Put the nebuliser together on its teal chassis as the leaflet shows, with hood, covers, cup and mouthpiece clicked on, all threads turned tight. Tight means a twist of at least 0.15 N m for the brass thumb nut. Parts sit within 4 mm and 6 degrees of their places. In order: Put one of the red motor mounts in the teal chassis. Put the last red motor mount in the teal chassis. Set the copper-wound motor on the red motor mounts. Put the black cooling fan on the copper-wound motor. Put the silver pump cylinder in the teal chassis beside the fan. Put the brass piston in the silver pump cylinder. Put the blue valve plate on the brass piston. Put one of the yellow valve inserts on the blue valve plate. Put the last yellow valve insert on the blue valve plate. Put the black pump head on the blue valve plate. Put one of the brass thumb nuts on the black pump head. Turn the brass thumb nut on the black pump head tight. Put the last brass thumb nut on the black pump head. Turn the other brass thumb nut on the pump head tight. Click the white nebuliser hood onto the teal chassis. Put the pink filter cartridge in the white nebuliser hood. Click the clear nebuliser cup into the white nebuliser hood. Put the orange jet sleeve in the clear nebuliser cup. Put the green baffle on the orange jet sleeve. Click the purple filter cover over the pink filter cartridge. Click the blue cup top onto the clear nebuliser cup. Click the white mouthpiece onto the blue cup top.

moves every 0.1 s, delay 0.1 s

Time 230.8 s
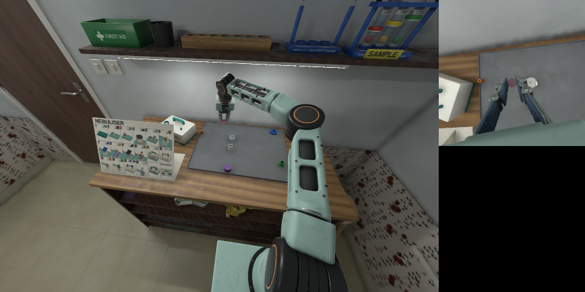C545 R506628436501591541600500498022e559566338

hold
hold
hold
hold
B500502500
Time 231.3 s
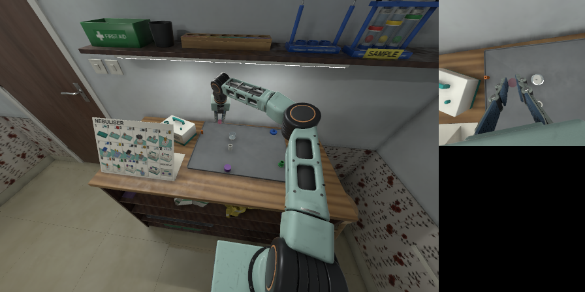C545 R503628435500591541600501499022e559566338

B500505500
R499500500 B500509500
B500512500
B500515500
B500519500
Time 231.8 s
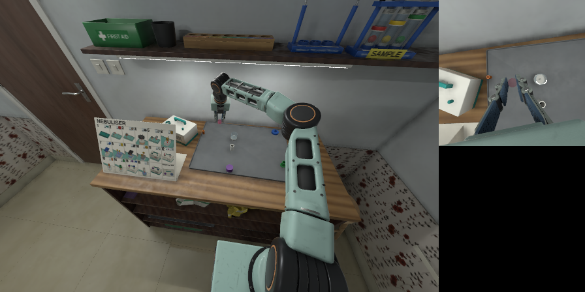C545 R503628435500591541600501499022e558566339

B500522500
B500524500
B500527500
B500530500
B500532500
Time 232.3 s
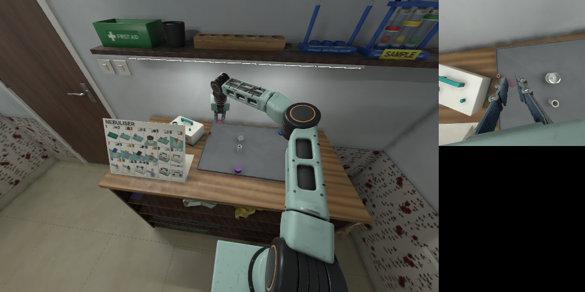C545 R503628435500591541600501499022e557566339

B500534500
B500535500
B500536500
B500537500
B500537500
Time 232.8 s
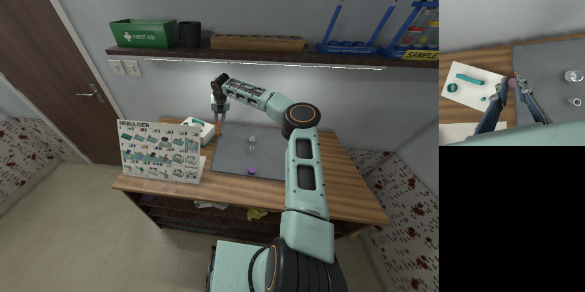C545 R503628435500591541600501499022e557566339

B500538500
B500538500
B500538500
B500537500
B500536500
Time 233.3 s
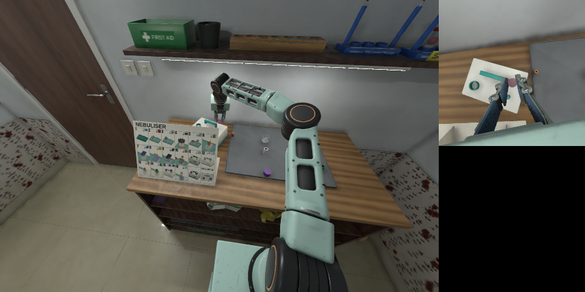C545 R503628435500591541600501499022e557566339

B500534500
B500533500
B500531500
B500529500
B500526500
